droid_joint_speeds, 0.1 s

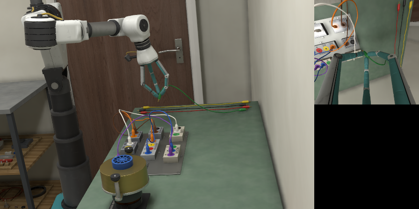R joints 101 79 -108 131 83 -69 14, 479 -315 172, 19 16 -97, 76 61 25, 11, tips 0 -15 200, 10 4 199, -8 4 198. Torso joints 457. Base. Camera 516 -1955 664, -3 95 -31, 99 0 -11

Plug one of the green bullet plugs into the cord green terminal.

[-0.17, 0.39, 0.07, -0.74, 1.06, 0.73, -1.98, 1.00, 0.000, 0.000, 0.000, 0.000, 0.000, 0.000, 0.000, 0.000, 0.000, 0.000, 0.000, 0.000, 0.00]
